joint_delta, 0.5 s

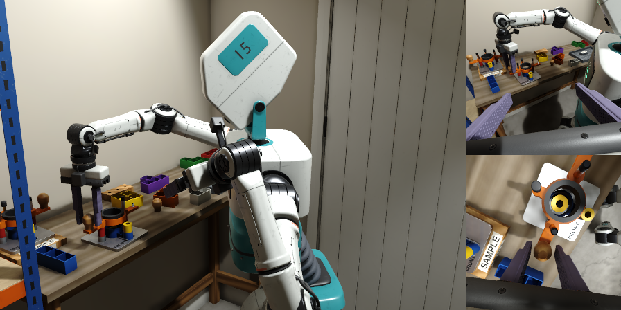R joints 110 9 -105 61 -67 89 158, 551 -51 936, 0 0 -100, -95 30 0, 46. L joints 4 68 63 131 -36 91 3, 236 232 1148, 32 -83 -46, -89 -43 16, 128. Torso joints 269. Base. Camera 234 1264 1515, -8 -96 -28, -100 8 0

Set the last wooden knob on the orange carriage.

R523496512481511530484504 B500500500
